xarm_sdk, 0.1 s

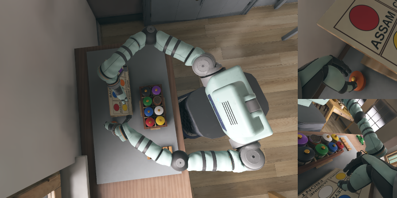R 538 -259 164, 0 0 -100, 0 100 0, 24, tips 13 21 104, 18 57 105, 3 57 105. L 666 -146 53, 0 0 -100, -84 55 0, 24, tips 13 -21 104, 17 -57 105, 3 -58 105. Base. Camera 469 -70 1105, -5 -13 -99, -93 38 0
right.set_servo_cartesian([538.0, -259.3, 163.8, -179.9, 0.0, 179.8])
right.set_gripper_position(252)
right.move_thumb(12.9, 21.0, 104.3)
right.move_index(17.6, 57.5, 105.2)
right.move_middle(2.9, 57.5, 105.1)
left.set_servo_cartesian([665.6, -146.5, 52.7, -179.9, 0.1, -123.2])
left.set_gripper_position(253)
left.move_thumb(12.9, -20.9, 104.2)
left.move_index(17.5, -57.2, 105.0)
left.move_middle(3.1, -57.8, 104.8)
base.move(0.0, 0.0, 0.0)

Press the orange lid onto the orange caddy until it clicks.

right.set_servo_cartesian([538.1, -259.1, 163.8, -179.9, 0.0, 179.8])
right.set_gripper_position(251)
right.move_thumb(13.1, 21.1, 104.3)
right.move_index(17.6, 57.7, 104.7)
right.move_middle(2.9, 57.5, 105.0)
left.set_servo_cartesian([665.1, -146.9, 40.6, -179.9, 0.1, -123.2])
left.set_gripper_position(255)
left.move_thumb(13.0, -20.5, 104.3)
left.move_index(17.4, -57.4, 105.0)
left.move_middle(3.1, -57.9, 104.9)
base.move(0.0, -0.1, 0.0)
